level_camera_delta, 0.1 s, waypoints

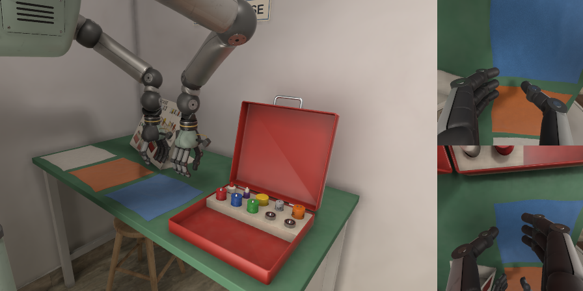R -94 382 887, 0 100 0, -60 0 -80, 40, tips 0 -30 145, 23 28 146, 0 28 146, -23 28 146. L -246 396 1006, -1 100 0, -61 -1 -79, 38, tips 0 29 145, 23 -27 146, 0 -27 146, -23 -27 146. Base. Camera 481, 1 31 95, 100 -2 0

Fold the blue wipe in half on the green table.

R502519509500500500501t500500500i500499500m500500501r500500500 L500505502500500500501t500500500i500499500m500500501r500499500 B500500500
